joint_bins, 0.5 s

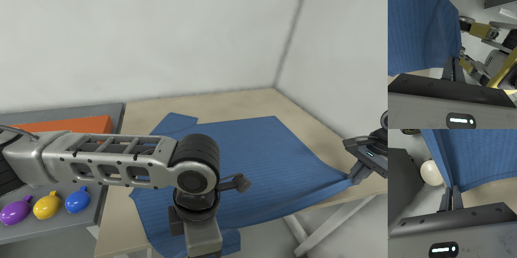R joints -18 74 17 90 75 -91 -94, 325 -554 494, -3 0 -100, 100 -1 -3, 5. L joints 80 5 -89 115 88 -92 19, 236 -49 547, -14 1 -99, -99 1 14, 4. Torso joints 402. Base. Head -12 38. Camera 125 -18 922, 77 -16 -62, -21 -98 0

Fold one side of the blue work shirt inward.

185 142 72 116 138 120 131 14 149 130 149 109 145 111 108 14 128 128 128 128 128 128
